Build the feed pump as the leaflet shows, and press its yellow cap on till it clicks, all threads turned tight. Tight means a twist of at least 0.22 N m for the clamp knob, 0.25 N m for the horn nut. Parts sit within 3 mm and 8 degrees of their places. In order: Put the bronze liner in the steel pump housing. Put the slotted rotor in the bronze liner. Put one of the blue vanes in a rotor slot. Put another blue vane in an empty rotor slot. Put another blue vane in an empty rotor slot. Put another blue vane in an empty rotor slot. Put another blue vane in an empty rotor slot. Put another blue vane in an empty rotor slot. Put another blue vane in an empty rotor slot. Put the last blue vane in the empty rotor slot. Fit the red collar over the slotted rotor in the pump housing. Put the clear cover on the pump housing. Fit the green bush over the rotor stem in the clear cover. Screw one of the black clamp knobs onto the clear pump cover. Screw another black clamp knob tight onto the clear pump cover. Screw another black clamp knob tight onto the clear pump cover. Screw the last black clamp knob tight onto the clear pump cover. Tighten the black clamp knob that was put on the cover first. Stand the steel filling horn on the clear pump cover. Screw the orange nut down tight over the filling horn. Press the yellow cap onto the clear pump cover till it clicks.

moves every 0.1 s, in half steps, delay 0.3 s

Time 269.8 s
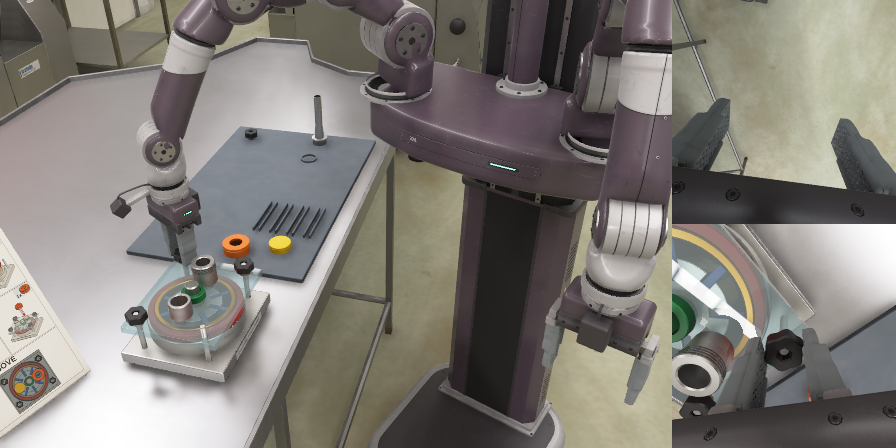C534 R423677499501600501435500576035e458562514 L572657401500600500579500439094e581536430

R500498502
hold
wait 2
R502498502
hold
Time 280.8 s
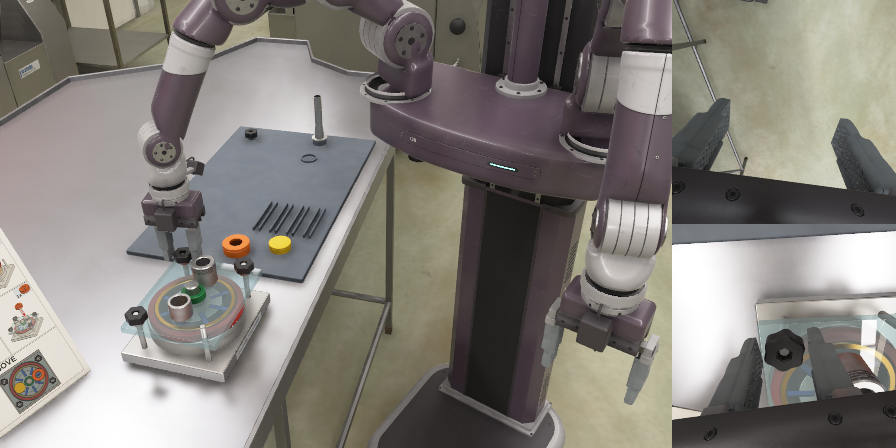C534 R423677499501600500600499493043e458562514 L572657402500600500579500439094e581536430

R502498502500398502500
R502498500500396502500
R502498500500396500500
R502498500500408500500
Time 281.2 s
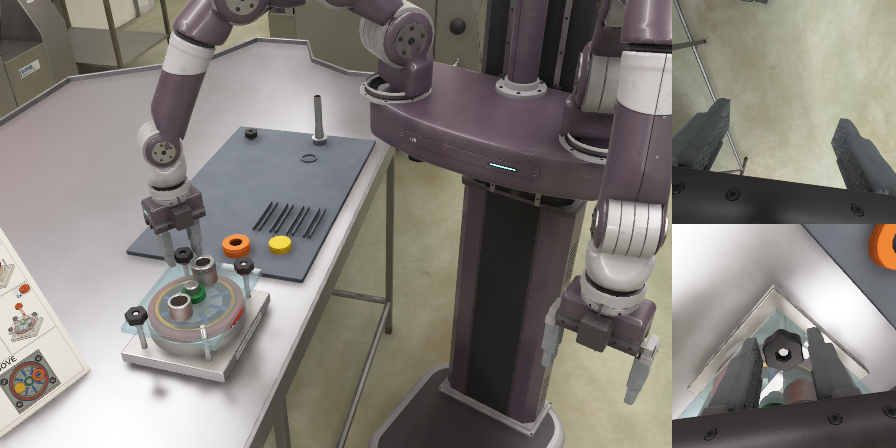C534 R423677499501600500576499565043e458562514 L572657401500600500579500439094e581536430

R502498502500446500500
R502498502500482500500
hold
hold
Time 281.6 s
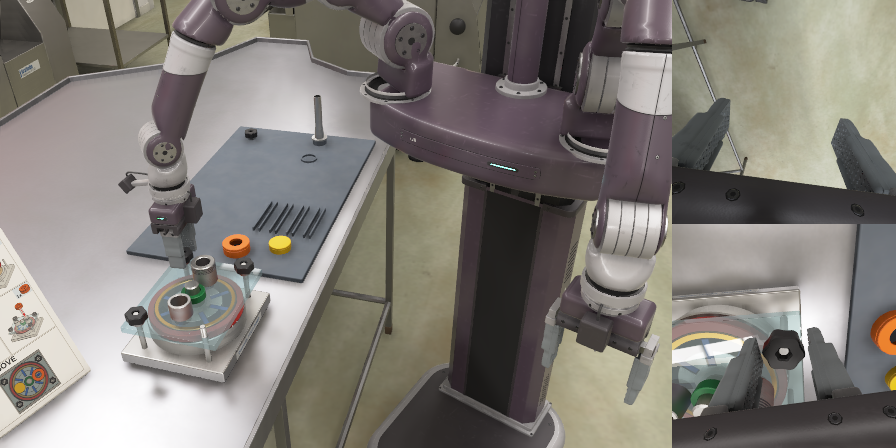C534 R423677499500600500515500599043e459562514 L572657401500600500579500439094e581536430

R502498500500500500460
R502498500500500500460
R502498502500500500465
hold
R502498502500510500500
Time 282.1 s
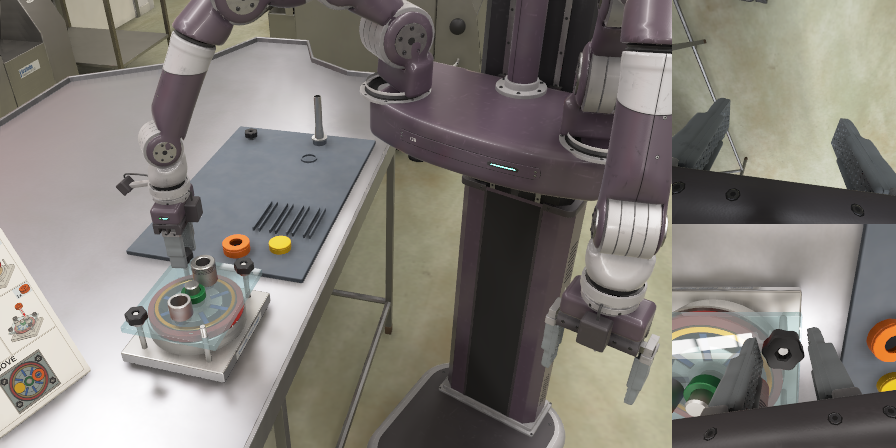C534 R423677499500600500512500599035e459562514 L572657402500600500579500439094e581536430

R502498502500548500500
R502498502500586500500
R502498502500602500500
R502498502500604500500
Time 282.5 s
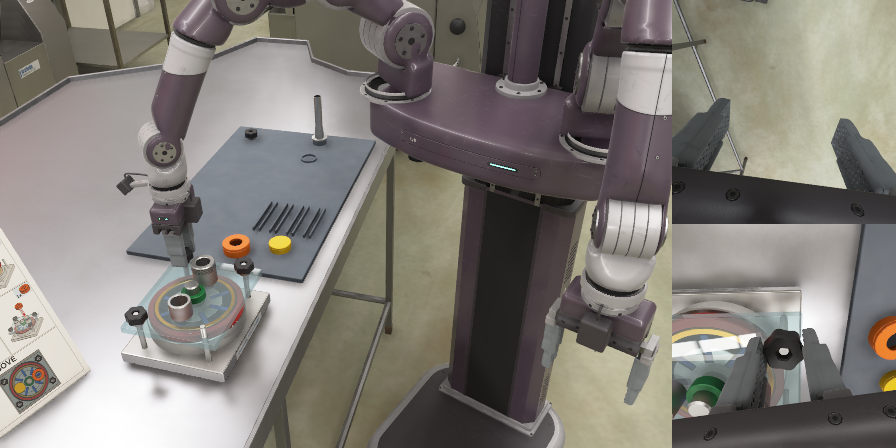C534 R423677499500600500519499598035e458562514 L572657401500600500579500439094e581536430

R502498502500604500500
R502498502500602500500
R502498502500604500500
R500498502500604500500
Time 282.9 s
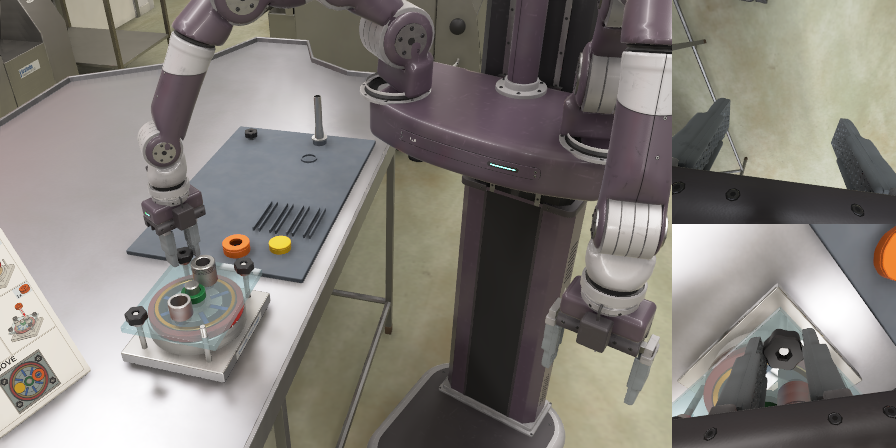C534 R423677499501600500581499558035e458562514 L572657401500600500579500439094e581536430

R500498500500604502500
R502500500500604502500
R502500500500604500500
R502500502500602500500
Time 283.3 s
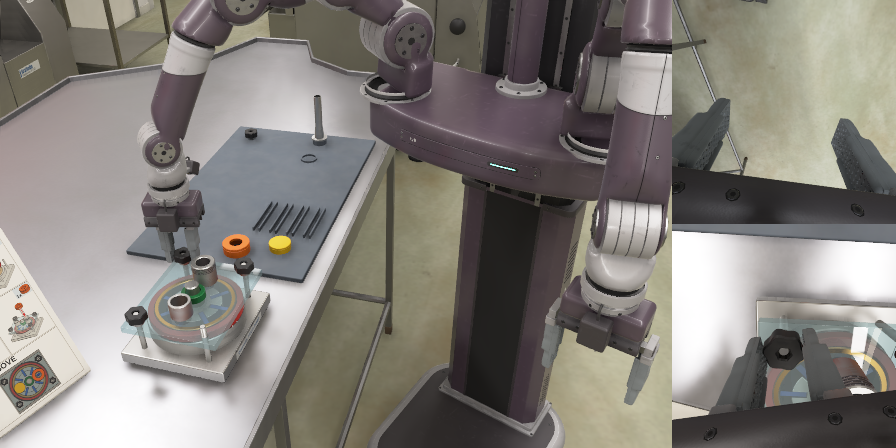C534 R423677499501600500599499483035e458562514 L572657401500600500579500439094e581536430

R502500502500602502500
R502500502500604500500
R502500500500604500500
R502500500500604500500
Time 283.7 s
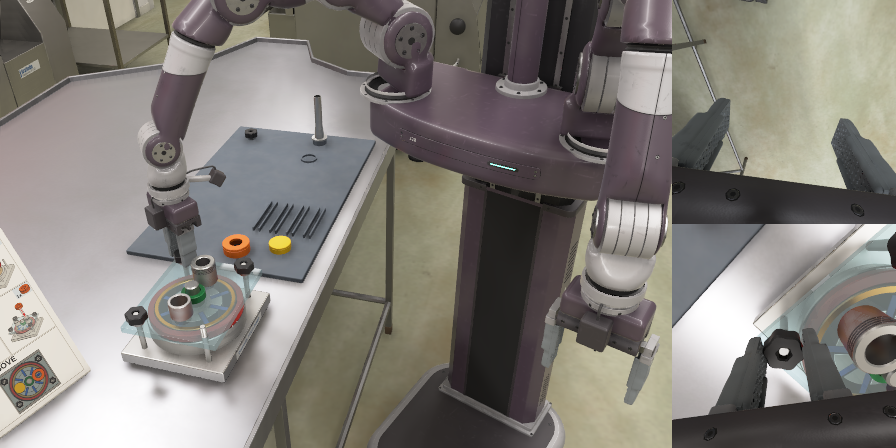C534 R423677499501600500558500419035e458562514 L572657401500600500579500439094e581536430

R502500500500604500500
R502500500500604500500
R502500500500604500500
R502500500500604500500
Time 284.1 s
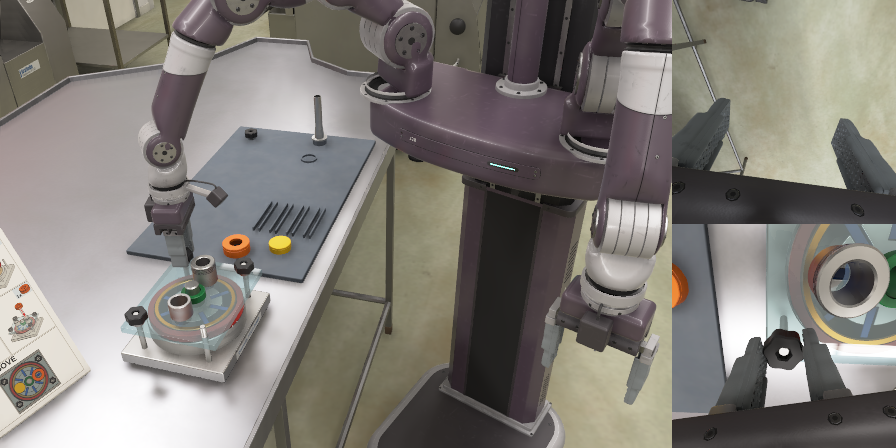C534 R423677499500600500484500401035e458562514 L572657402500600500579500439094e581536430

R502500500500604500500
R502500500500602500500
R502500500500604500500
R502500500500604500500
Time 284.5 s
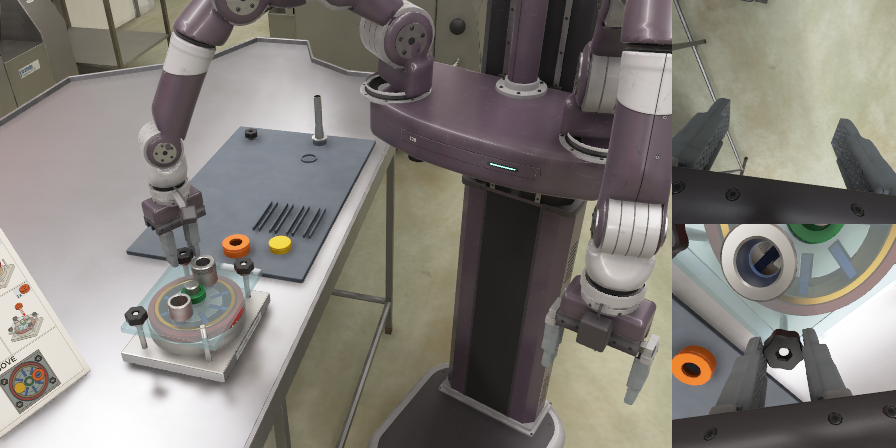C534 R423677499500600500419500442035e458562514 L572657402500600500579500439094e581536430

R500500500500602500500
R500500500500602500500
R500500500500604500500
R500500500500594500500
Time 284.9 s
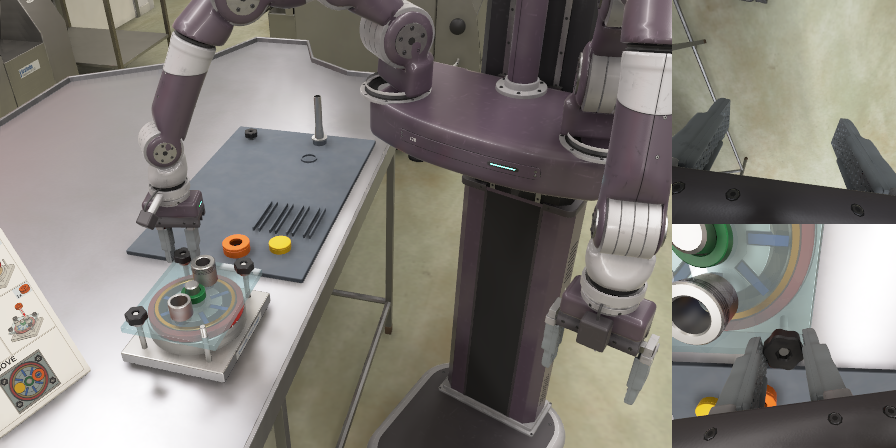C534 R423677499500600500401500517035e458562514 L572657402500600500579500439094e581536430

R500500500500556500500
hold
hold
R500498500500500500510
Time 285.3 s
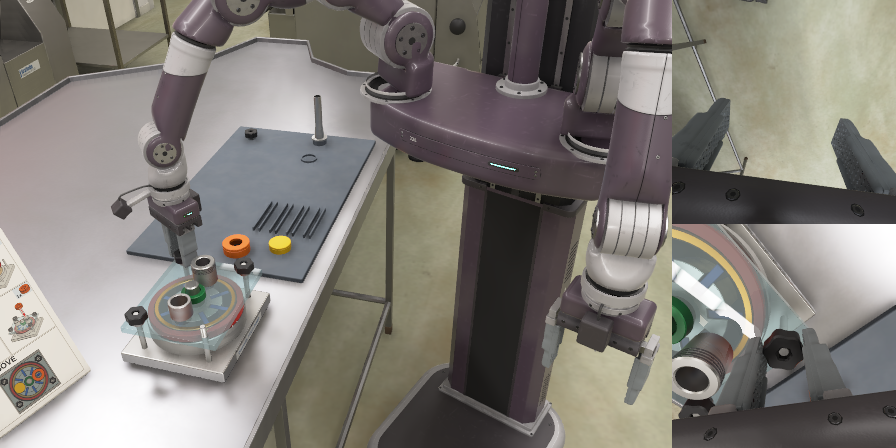C534 R423678499500600501436500577035e458562514 L572657401500600500579500439094e581536430

R500498500500500500508
hold
R502498502500472500500
R502498502500430500500
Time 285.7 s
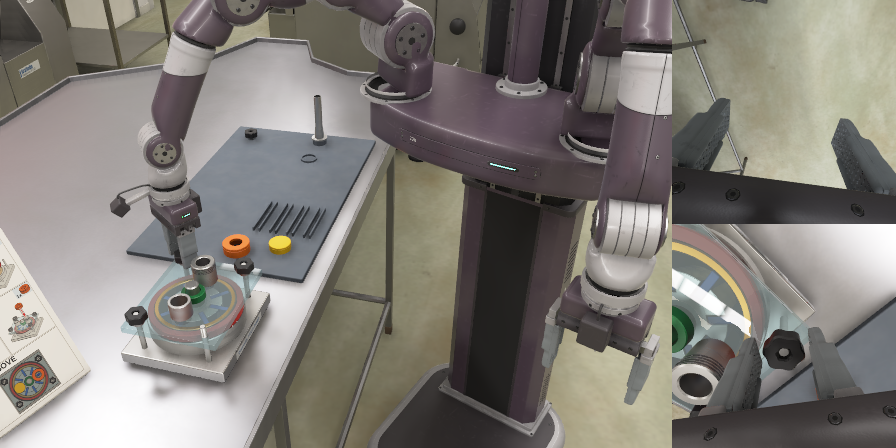C534 R423677499500600501439500579045e458562514 L572657401500600500579500439094e581536430

R502498500500404500500
R502498500500396500500
R502498502500396500500
R502498502498396500500
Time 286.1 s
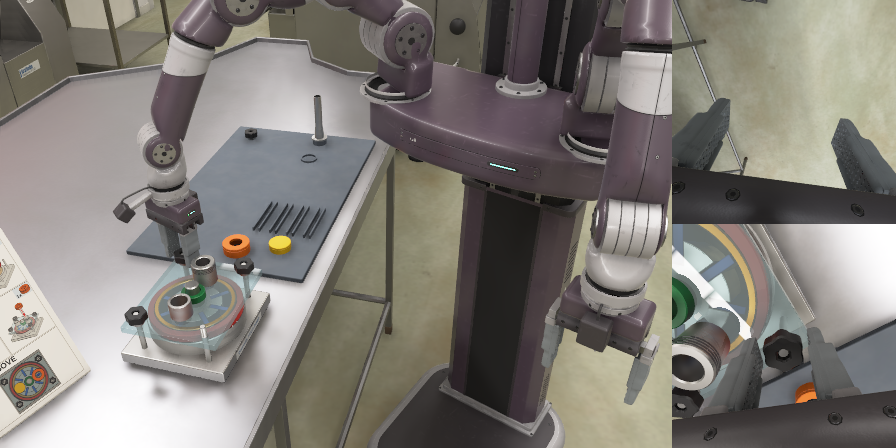C534 R423678499501600501416500554043e458562514 L572657402500600500579500439094e581536430

R502498500498396500500
R502498500500396500500
R502498502500398500500
R502498502500398500500
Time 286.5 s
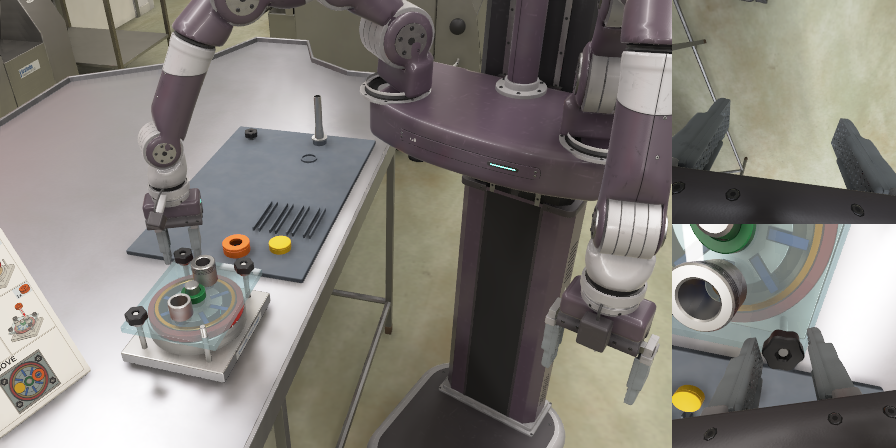C534 R423678499500600500403500478043e458562514 L572657401500600500579500439094e581536430

R502498500500396500500
R502498500500396500500
R502498502500396500500
R502500502500396500500
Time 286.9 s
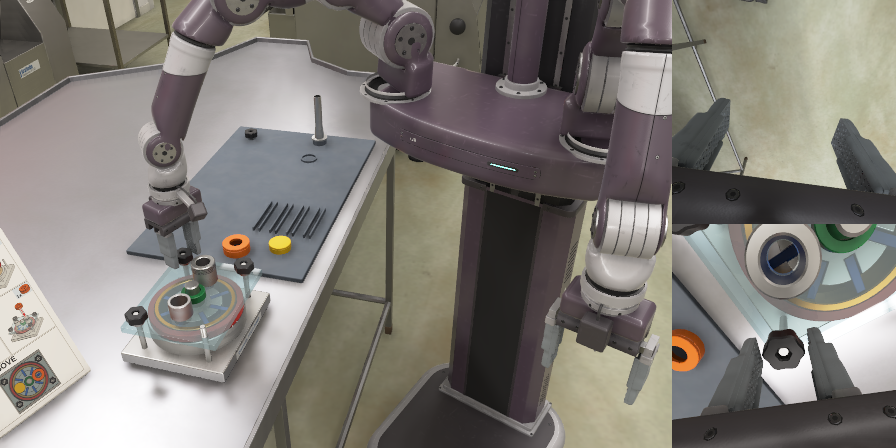C534 R423678499500600500446500416043e458562514 L572657401500600500579500439094e581536430

R502500500500398500500
R502498500500398500500
R502498502500396500500
R502498502500396502500
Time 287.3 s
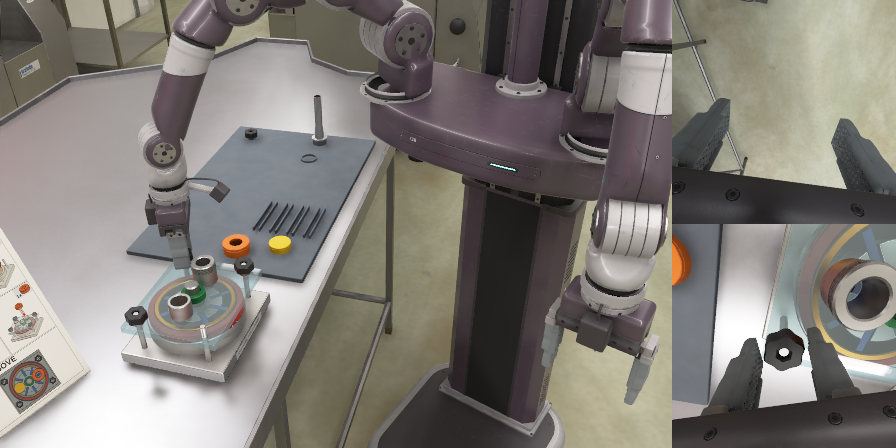C534 R423678499501600500522500402043e458562514 L572657402500600500579500439094e581536430

R502498500500398502500
R502498500500396500500
R502498502502396500500
R502498502500396500500
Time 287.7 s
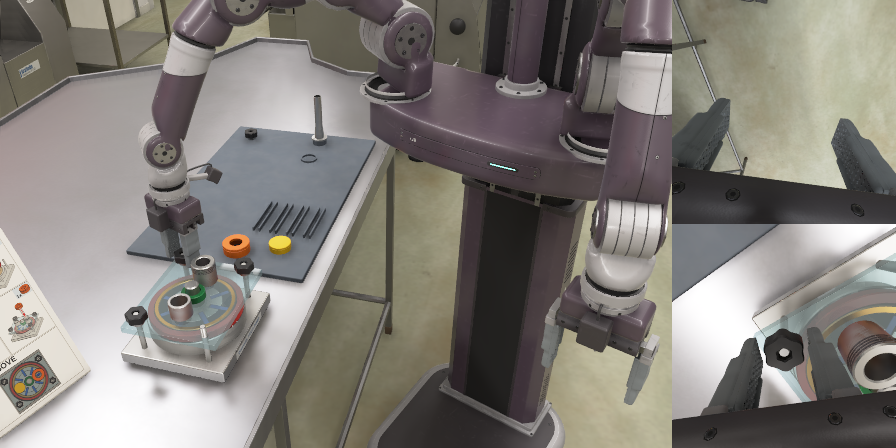C534 R423678499500600500585500447043e458562514 L572657401500600500579500439094e581536430

R502498500500398500500
R500498500500398500500
R502498502500396500500
R502498502500396502500
